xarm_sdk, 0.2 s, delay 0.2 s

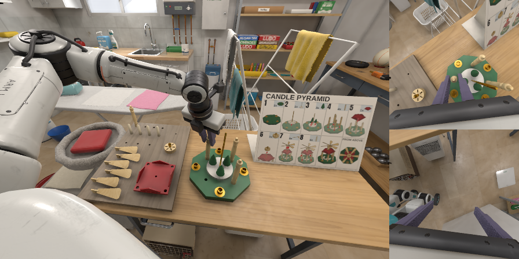R 222 -458 133, 0 0 -100, 1 -100 0, 128. L 514 206 132, 34 -3 -94, -8 -100 0, 25. Base. Head 31 39. Camera 143 45 511, 66 40 -63, 52 -85 0
right.set_servo_cartesian([222.0, -458.3, 132.6, -179.8, -0.1, 0.5])
right.set_gripper_position(850)
left.set_servo_cartesian([513.7, 206.4, 131.9, 179.8, -20.0, -4.5])
left.set_gripper_position(165)
base.move(0.0, 0.0, 0.0)
head.move(31.4, 39.0)

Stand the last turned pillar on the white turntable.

left.set_servo_cartesian([510.9, 207.1, 139.9, 179.8, -19.9, -4.4])
left.set_gripper_position(204)
head.move(31.2, 38.9)
